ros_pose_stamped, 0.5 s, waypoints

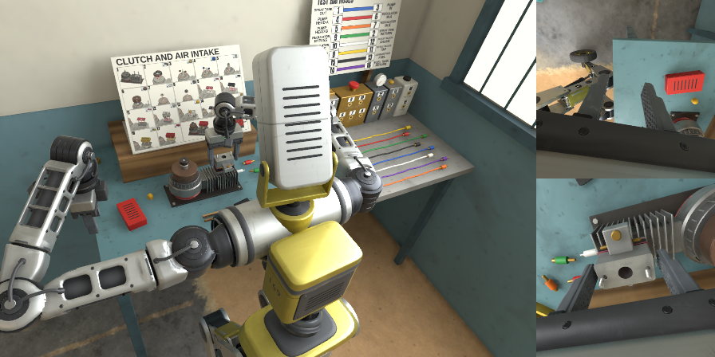R 481 -49 873, 0 0 -100, 7 100 0, 75. L 285 375 977, 0 0 -100, 97 -26 0, 42. Base. Camera -381 362 1696, 60 -42 -68, -49 -87 10
right_pose: {position: {x: 0.4809, y: -0.0489, z: 0.8728}, orientation: {x: 0.034, y: 0.999, z: -0.002, w: 0.000}}
right_gripper: {position: 0.0754}
left_pose: {position: {x: 0.2853, y: 0.3753, z: 0.9767}, orientation: {x: -0.792, y: -0.610, z: -0.001, w: 0.001}}
left_gripper: {position: 0.0424}
base: {forward: 0.0000, left: 0.0000, turn_left: 0.000}

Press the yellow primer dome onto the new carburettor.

right_pose: {position: {x: 0.4797, y: -0.0508, z: 0.9013}, orientation: {x: 0.027, y: 1.000, z: -0.001, w: 0.000}}
right_gripper: {position: 0.0704}
left_pose: {position: {x: 0.2999, y: 0.3634, z: 0.9824}, orientation: {x: -0.783, y: -0.622, z: -0.001, w: 0.000}}
base: {forward: 0.0001, left: 0.0000, turn_left: 0.000}
